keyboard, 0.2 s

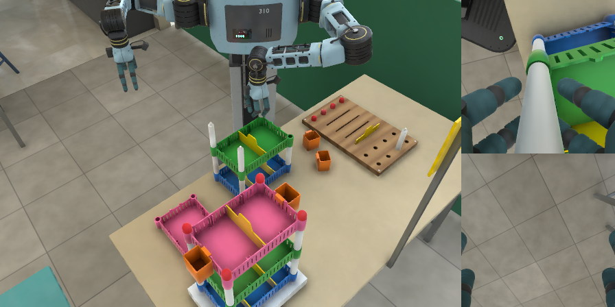R -405 820 1148, 0 100 0, 19 0 -98, 112, tips 19 -66 131, 19 66 131, -19 66 131, -19 -66 131. L 48 943 1075, -3 100 -1, 41 0 -91, 28, tips 18 23 131, 19 -21 130, -19 -14 128, -19 14 128. Base. Camera 1144, -4 74 68, 100 5 0

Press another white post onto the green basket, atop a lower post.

L> r20 z9 middle 0 -3 1 ring 0 4 1
